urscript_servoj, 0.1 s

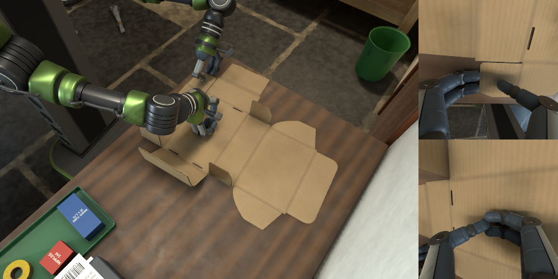R joints -18 10 75 61 -65 80, 547 57 8, 26 36 -90, 10 -93 -34, 0, tips 0 -7 128, 12 3 130, -12 1 125. L joints 15 -4 96 50 -100 79, 433 201 4, 6 -17 -98, -1 -98 17, 26, tips 0 22 130, 12 -21 131, -12 -21 130. Torso joints 653. Base. Camera 799 -376 745, -27 44 -86, 85 53 1
servoj([-0.3074, 0.1685, 1.3130, 1.0700, -1.1268, 1.3954]) # right
rq_move(255) # right
set_thumb([0.000, -0.007, 0.128]) # right
set_index([0.012, 0.003, 0.130]) # right
set_middle([-0.012, 0.001, 0.125]) # right
servoj([0.2551, -0.0781, 1.6773, 0.8675, -1.7428, 1.3783]) # left
rq_move(203) # left
set_thumb([0.000, 0.022, 0.130]) # left
set_index([0.012, -0.021, 0.131]) # left
set_middle([-0.012, -0.021, 0.130]) # left
set_torso([0.653])
set_base([0.000, 0.000, 0.0000])

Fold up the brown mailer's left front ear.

servoj([-0.3045, 0.1708, 1.2660, 1.1113, -1.1113, 1.3425]) # right
set_middle([-0.012, 0.008, 0.131]) # right
servoj([0.2359, -0.0845, 1.7145, 0.8751, -1.7479, 1.4139]) # left
rq_move(202) # left
set_thumb([0.000, 0.023, 0.129]) # left
set_middle([-0.012, -0.022, 0.131]) # left
set_torso([0.652])
set_base([0.000, 0.000, -0.0001])
